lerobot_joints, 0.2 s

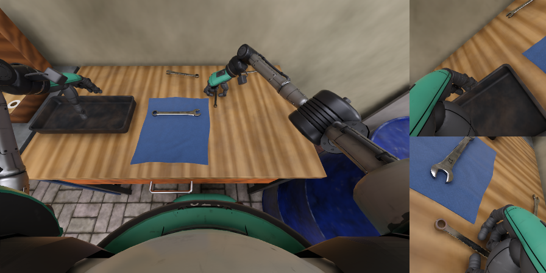R joints 66 12 -53 43 82 -71 -70, 609 -53 797, 1 -1 -100, 8 100 -1, 12, tips 18 28 106, 18 66 108, 6 44 74, -10 40 66, -21 39 59. L joints 8 33 23 122 39 -93 1, 448 390 929, 0 0 -100, -100 0 0, 96, tips 15 12 123, 21 -106 124, 4 -106 125, -13 -107 122, -28 -104 102. Torso joints 250. Base. Head 0 54. Camera 121 0 1284, 48 0 -88, 0 -100 0
{"right_j1.pos": 66.2, "right_j2.pos": 11.9, "right_j3.pos": -52.6, "right_j4.pos": 42.7, "right_j5.pos": 82.2, "right_j6.pos": -70.7, "right_j7.pos": -70.2, "right_grip.pos": 12, "right_thumb_x.pos": 17.5, "right_thumb_y.pos": 27.7, "right_thumb_z.pos": 106.4, "right_index_x.pos": 17.7, "right_index_y.pos": 65.8, "right_index_z.pos": 108.0, "right_middle_x.pos": 6.2, "right_middle_y.pos": 43.6, "right_middle_z.pos": 73.9, "right_ring_x.pos": -9.9, "right_ring_y.pos": 40.2, "right_ring_z.pos": 65.8, "right_little_x.pos": -21.4, "right_little_y.pos": 38.6, "right_little_z.pos": 59.4, "left_j1.pos": 8.3, "left_j2.pos": 33.1, "left_j3.pos": 22.8, "left_j4.pos": 122.0, "left_j5.pos": 39.5, "left_j6.pos": -93.1, "left_j7.pos": 0.7, "left_grip.pos": 100, "left_thumb_x.pos": 15.0, "left_thumb_y.pos": 12.0, "left_thumb_z.pos": 123.1, "left_index_x.pos": 21.1, "left_index_y.pos": -105.7, "left_index_z.pos": 124.2, "left_middle_x.pos": 4.0, "left_middle_y.pos": -106.2, "left_middle_z.pos": 125.3, "left_ring_x.pos": -12.6, "left_ring_y.pos": -106.9, "left_ring_z.pos": 121.5, "left_little_x.pos": -28.1, "left_little_y.pos": -104.4, "left_little_z.pos": 102.2, "t1.pos": 249.7, "forward.pos": 0.0, "left.pos": 0.0, "turn_left.pos": 0.0, "pan.pos": 0.0, "tilt.pos": 54.5}

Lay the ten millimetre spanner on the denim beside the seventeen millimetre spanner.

{"right_j1.pos": 66.1, "right_j2.pos": 11.7, "right_j3.pos": -52.6, "right_j4.pos": 42.3, "right_j5.pos": 82.2, "right_j6.pos": -70.5, "right_j7.pos": -70.5, "right_grip.pos": 13, "right_thumb_x.pos": 17.5, "right_thumb_y.pos": 27.7, "right_thumb_z.pos": 106.4, "right_index_x.pos": 17.0, "right_index_y.pos": 65.8, "right_index_z.pos": 108.0, "right_middle_x.pos": 6.2, "right_middle_y.pos": 43.9, "right_middle_z.pos": 73.5, "right_ring_x.pos": -10.0, "right_ring_y.pos": 40.1, "right_ring_z.pos": 65.4, "right_little_x.pos": -21.2, "right_little_y.pos": 38.6, "right_little_z.pos": 59.5, "left_j1.pos": 8.3, "left_j2.pos": 33.1, "left_j3.pos": 22.8, "left_j4.pos": 122.0, "left_j5.pos": 39.4, "left_j6.pos": -93.1, "left_j7.pos": 0.7, "left_grip.pos": 100, "left_thumb_x.pos": 15.0, "left_thumb_y.pos": 12.0, "left_thumb_z.pos": 123.1, "left_index_x.pos": 21.1, "left_index_y.pos": -105.7, "left_index_z.pos": 124.2, "left_middle_x.pos": 4.0, "left_middle_y.pos": -106.2, "left_middle_z.pos": 125.3, "left_ring_x.pos": -12.6, "left_ring_y.pos": -106.9, "left_ring_z.pos": 121.5, "left_little_x.pos": -28.1, "left_little_y.pos": -104.4, "left_little_z.pos": 102.2, "t1.pos": 249.7, "forward.pos": 0.1, "left.pos": 0.0, "turn_left.pos": 0.0, "pan.pos": 0.0, "tilt.pos": 54.4}
